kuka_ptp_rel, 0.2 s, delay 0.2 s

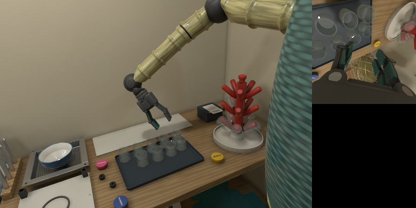R joints 101 19 46 81 127 85 93, 708 -130 188, -55 -22 -81, -57 -61 56, 62. Torso joints 819. Camera 72 430 673, 70 -58 -42, -67 -74 -9

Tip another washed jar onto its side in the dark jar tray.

PTP_REL {A1 -2.61, A2 -0.09, A3 3.31, A4 -2.03, A5 1.78, A6 -1.78, A7 -5.12}
